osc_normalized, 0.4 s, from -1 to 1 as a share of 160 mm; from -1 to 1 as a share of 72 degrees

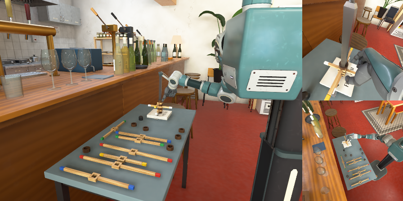R 337 -674 866, 41 -10 -91, -19 -98 2, 33, tips 15 14 124, 15 79 125, 6 44 74, -10 40 65, -21 39 58. Base. Camera 264 592 1215, 13 -95 -28, -99 -13 1

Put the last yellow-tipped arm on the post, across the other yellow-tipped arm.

[0.011, 0.539, 0.052, -0.001, -0.001, 0.089, 0.36, 0.000, 0.006, 0.004, 0.000, 0.000, 0.000, 0.000, 0.000, 0.000, 0.000, 0.000, 0.000, 0.001, -0.001, 0.007, 0.000, 0.000, 0.000]
